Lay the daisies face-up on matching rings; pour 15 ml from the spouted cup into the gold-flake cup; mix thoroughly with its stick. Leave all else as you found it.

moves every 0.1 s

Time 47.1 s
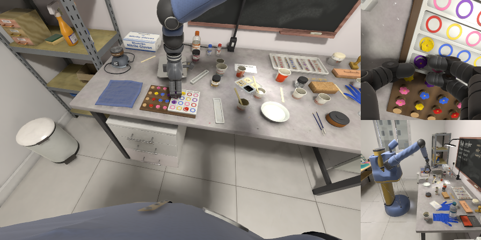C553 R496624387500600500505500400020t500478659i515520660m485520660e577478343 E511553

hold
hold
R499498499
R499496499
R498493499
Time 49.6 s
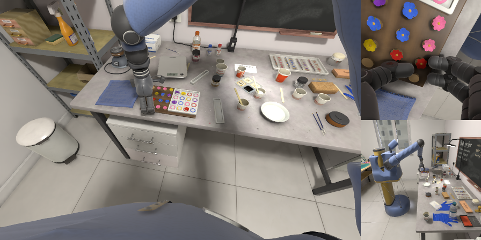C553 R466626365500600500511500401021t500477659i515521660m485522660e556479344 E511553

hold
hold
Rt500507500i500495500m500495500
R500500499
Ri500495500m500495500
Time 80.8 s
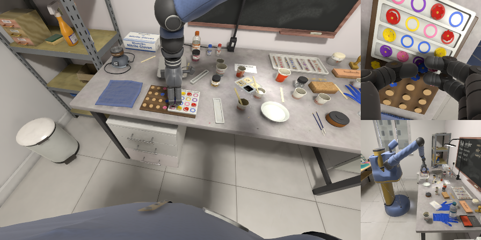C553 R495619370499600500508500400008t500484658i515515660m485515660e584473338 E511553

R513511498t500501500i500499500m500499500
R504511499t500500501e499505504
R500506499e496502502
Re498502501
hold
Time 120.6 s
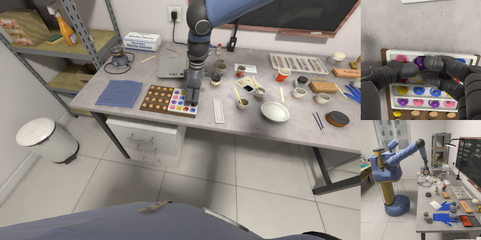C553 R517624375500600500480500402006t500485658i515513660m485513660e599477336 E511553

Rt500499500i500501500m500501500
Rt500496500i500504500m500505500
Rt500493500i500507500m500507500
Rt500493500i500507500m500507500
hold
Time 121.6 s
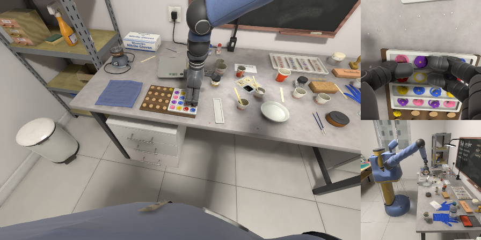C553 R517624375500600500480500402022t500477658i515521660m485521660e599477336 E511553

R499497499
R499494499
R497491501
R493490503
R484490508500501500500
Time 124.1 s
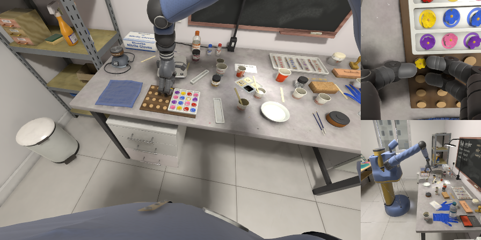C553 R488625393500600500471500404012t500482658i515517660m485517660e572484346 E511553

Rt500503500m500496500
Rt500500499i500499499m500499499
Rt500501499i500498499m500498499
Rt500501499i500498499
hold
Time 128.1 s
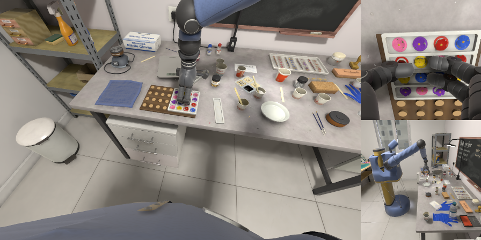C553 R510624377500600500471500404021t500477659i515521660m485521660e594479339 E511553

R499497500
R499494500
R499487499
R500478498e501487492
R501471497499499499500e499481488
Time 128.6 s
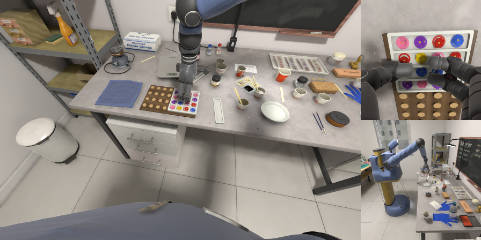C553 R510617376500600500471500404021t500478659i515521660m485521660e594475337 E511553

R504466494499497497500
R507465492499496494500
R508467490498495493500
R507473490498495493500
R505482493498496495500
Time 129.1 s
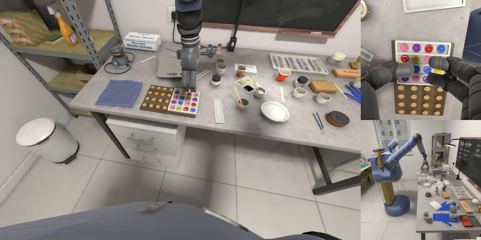C553 R515600372510599498479500402021t500478659i515521660m485521660e591461328 E511553

R503490496499498497500
R501496498
hold
hold
hold
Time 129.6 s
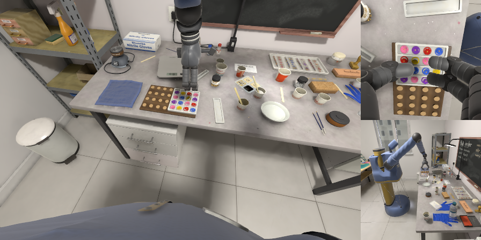C553 R515599372511599498480500402021t500478659i515521660m485521660e590459327 E511553

hold
hold
hold
hold
hold
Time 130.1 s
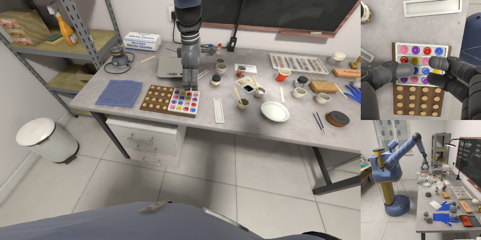C553 R515599372511599498480500402021t500478659i515521660m485521660e590459327 E511553

hold
hold
hold
hold
hold
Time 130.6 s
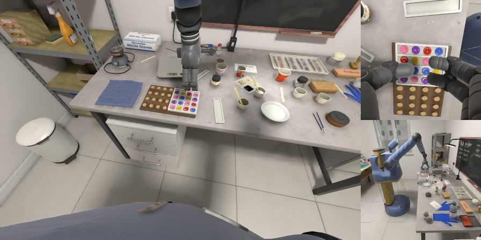C553 R515599372511599498480500402021t500478659i515521660m485521660e590459327 E511553

hold
hold
hold
hold
hold
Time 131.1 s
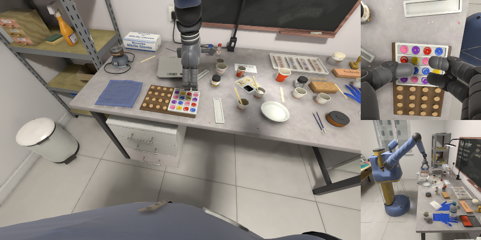C553 R515599372511599498480500402021t500478659i515521660m485521660e590459327 E511553

hold
hold
hold
hold
hold
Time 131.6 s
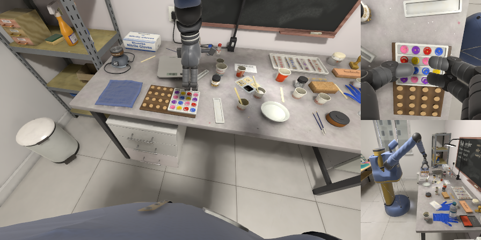C553 R515599372511599498480500402021t500478659i515521660m485521660e590459327 E511553

hold
hold
hold
hold
hold
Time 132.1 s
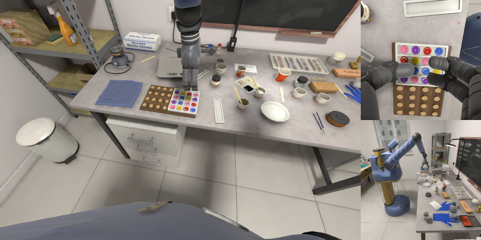C553 R515599372511599498480500402021t500478659i515521660m485521660e590459327 E511553

hold
hold
hold
hold
hold
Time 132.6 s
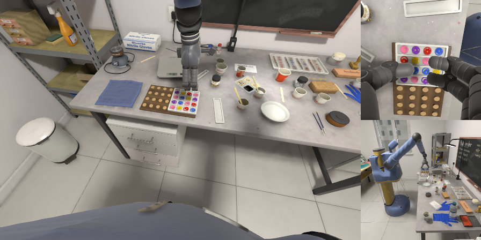C553 R515599372511599498480500402021t500478659i515521660m485521660e590459327 E511553

hold
hold
hold
hold
hold
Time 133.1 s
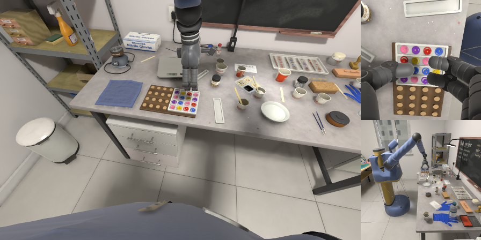C553 R515599372511599498480500402021t500478659i515521660m485521660e590459327 E511553

hold
hold
hold
hold
hold
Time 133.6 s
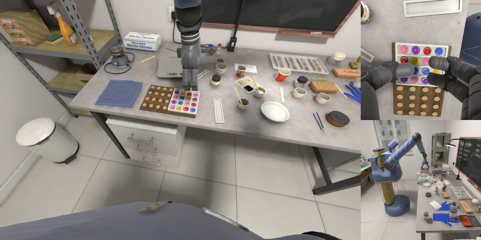C553 R515599372511599498480500402021t500478659i515521660m485521660e590459327 E511553

hold
hold
hold
hold
hold
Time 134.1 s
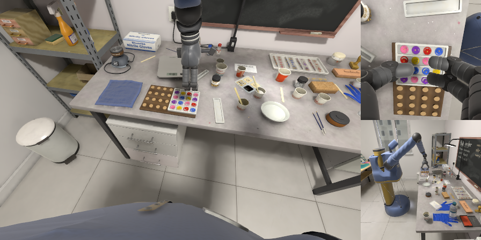C553 R515599372511599498480500402021t500478659i515521660m485521660e590459327 E511553

hold
hold
hold
hold
hold
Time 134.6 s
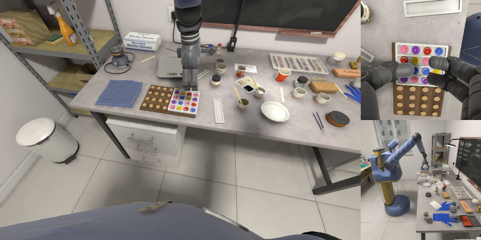C553 R515599372511599498480500402021t500478659i515521660m485521660e590459327 E511553

hold
hold
hold
hold
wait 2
Rt500493506i500507506m500507506
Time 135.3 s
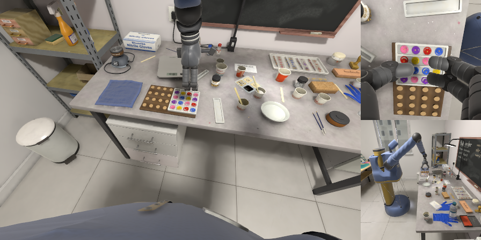C553 R515599372511599498480500402021t500478659i515521660m485521660e590459327 E511553

Rt500475517i500527517m500527517
Rt500449520i500551520m500551520
Rt500444511i500558510m500558510
Ri500541501m500541501
Rt500478496i500521497m500521497
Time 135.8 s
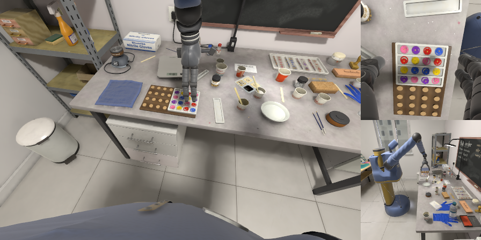C553 R515599372511599498480500402133t500422680i515578681m485578681e590459327 E511553

hold
Ri500502499
E499500
E484494
E456483
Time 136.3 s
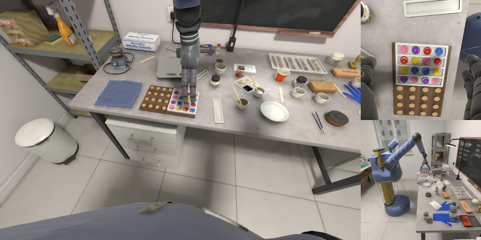C553 R515599372511599498480500402152t500408677i515590678m485591678e589459327 E511553

E423470
E395459
E379454
E380454
E398461
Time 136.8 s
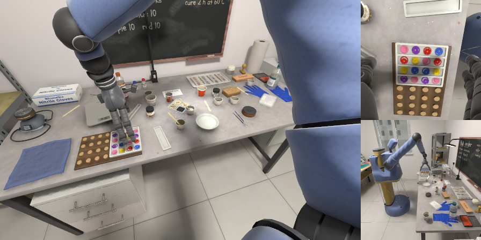C541 R438604355511599504534500406152t500408676i515590678m485591678e525464356 E479541

E431474
hold
hold
hold
hold
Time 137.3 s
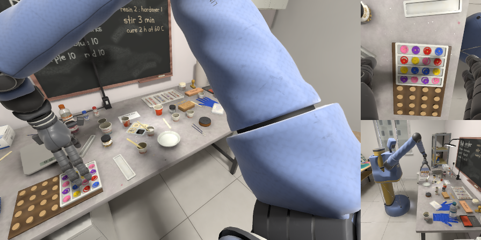C536 R409606335510599507556500417152t500408676i515590678m485591678e494466357 E466536

hold
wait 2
R500497499e498498499
R500493499e498494499
R499489499e499490500
R499485499e499487501
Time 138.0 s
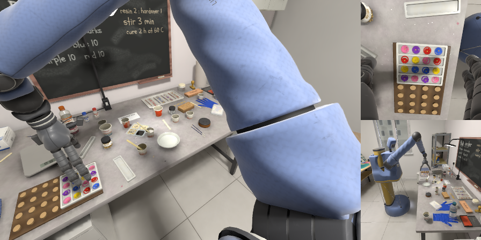C536 R409606335510599507556500417152t500408676i515590678m485591678e493466356 E466536

R500480498e500483501
R500475498e501480501
R500473499e501479500
R500476499e500481501
R500479499e499482502
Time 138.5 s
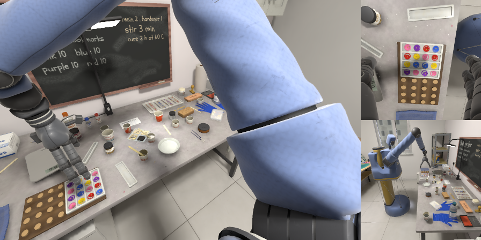C536 R409604335510599507556500417152t500408676i515590678m485591678e494465356 E466536

R500480499e498482502
R499479498e498481501
R499478498e499481501
R500478498e500482501
R500479499e500482501
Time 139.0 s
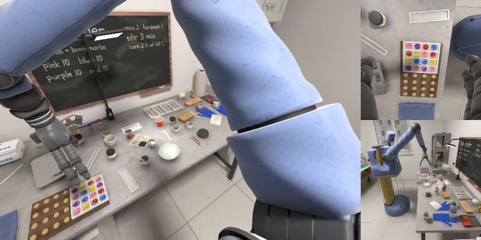C536 R409604335510599507556500417152t500408676i515590678m485591678e494465356 E466536

R500480499e499483501
R500481499e498484502
R500480498e498482502
R500478498e499480501
R500478498e499481501
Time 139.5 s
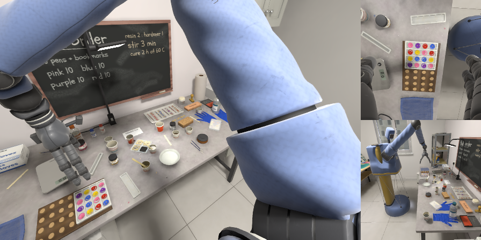C536 R409605335510599507556500417152t500408676i515590678m485591678e494464355 E466536

R500479499e499482502
R499478499e499481501
R499479499e499482501
R500480498e499483501
R500480498e499483501
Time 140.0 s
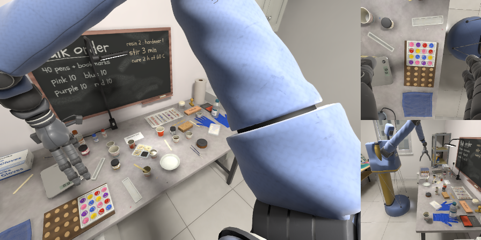C536 R409605335510599507556500417152t500408676i515590678m485591678e494465355 E466536

R500481498e498484502
R500486498e496485503
R500491499e497491503
hold
hold
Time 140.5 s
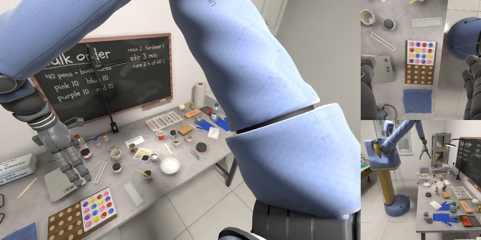C536 R409607335510599507556500417152t500408676i515590678m485591678e493466356 E466536

hold
hold
hold
R505500501500502500500t500505500i500495500m500495500
R512502507500506499500t500512500i500488500m500488500
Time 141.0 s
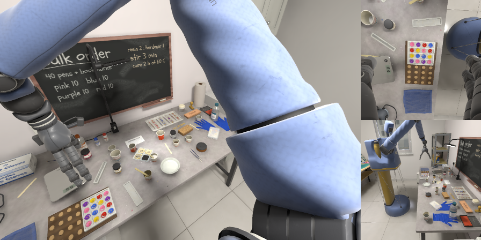C536 R410606335510599507556500417152t500408677i515590678m485591678e494466357 E466536

R524504515500512499500t500512500i500488500m500489500
R534507522500518499500t500510500i500489500m500490500e529509521
R543509528500523499500t500507500i500489500m500490500e537511525
R548510530500525498500t500506500i500489500m500490500e542513527
R549511531500525498500t500506500i500489500m500490500e544515526
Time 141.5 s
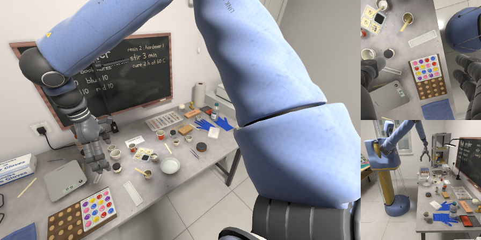C536 R430611349513599502522499402122t500426677i515569678m485571679e512471368 E466536

R549512532500526498500t500506500i500489500m500490500e547516524
R550511532500526498500t500507500i500489500m500490500e549516521
R551510532500526498500t500508500i500489500m500490500e551517519
R550510532501526498500t500508500i500489500m500489500e551518517
R551511533501526497500t500508500i500490500m500489500e551520515
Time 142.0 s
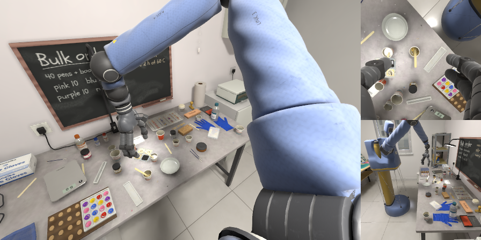C536 R458618367515599494472498404095t500437677i515553678m485556679e541480379 E466536

R551511533500526497500t500509500i500495500m500490500e552520511
R549511532500526498500t500509500i500496500m500495500e552520508
R550510532500526498500t500509500m500497500e554521506
R550510532500526498500t500503500i500499500e554522504
R551511533500526499500i500496499m500496499e555524501
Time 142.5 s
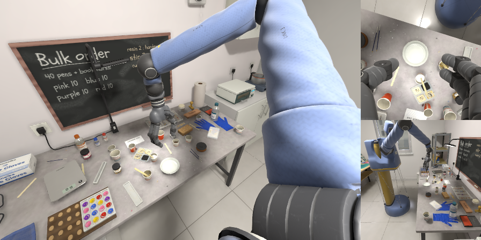C536 R484625383514598486432499427076t500448677i515546678m485547679e572491383 E466536

R552511533499526499500t500503500i500499500m500499500e555525498
R551511532499526499500t500502500i500499500m500499500e553526495
R551511532499526499500t500505499i500498500m500497500e551527493
R551510532499526499500t500501500i500500499m500499500e548526491
R551510532499526499500t500502500i500501500m500501500e544526490
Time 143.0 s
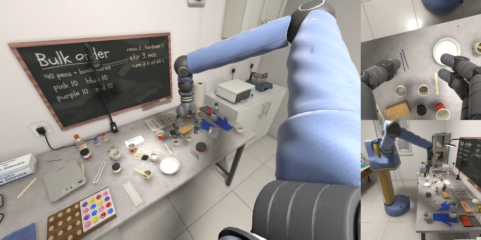C536 R515633403504597477403498475069t500452677i515544678m485544678e602505379 E466536

R551511532499526499500t500501500e541527489
R550510532500525499500
R550510532500525499500e537535489
R552511532499526499500e535539489
R552511532499526499500e533542488
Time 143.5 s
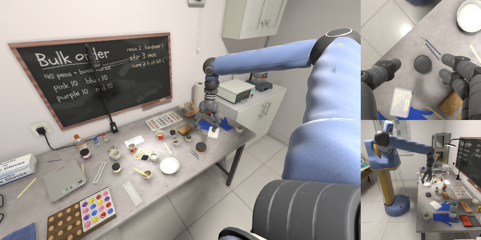C536 R543640422492596474403499525070t500453677i515545678m485545678e625523371 E466536

R551510531500526499500e528537488
R550510531500526500500e524527487
R550509531500526500500e519519488
R551510532500526500500e516517489
R550510532501526501500e514516490
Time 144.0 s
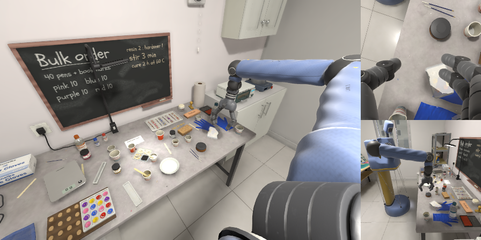C536 R572647440479595479428500570070t500453677i515545678m485545678e639538363 E466536

R549510532501525501500
R551510532500526501500
R550510532500526501500
R549509532501526501500
R549509532501526500500e499504502
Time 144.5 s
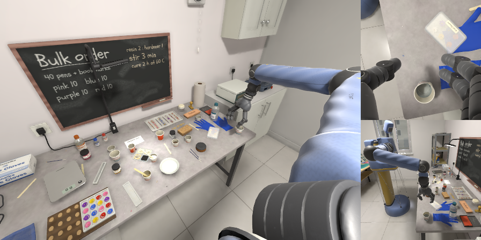C536 R597654456469594489466500594070t500453677i515545678m485545678e643546360 E466536

R549509532501526500500e494501506
R542507529501523501500
R536506524501520500500
R525503518501514500500
R513500511502508500500
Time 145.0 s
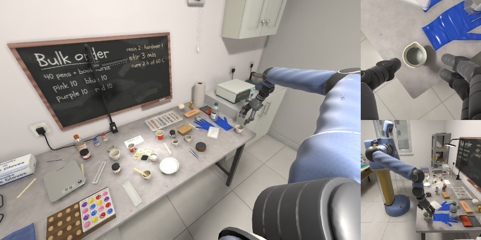C536 R622660471466594502509501600070t500453677i515545678m485545678e641547362 E466536

R504498505502504499500
R500497500
hold
hold
hold
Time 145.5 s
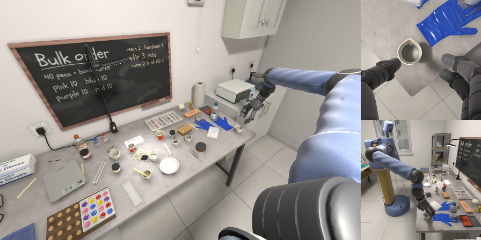C536 R624660474467594505514500599070t500453677i515545678m485545678e642547361 E466536

hold
R499497498
R499496498
hold
hold
hold
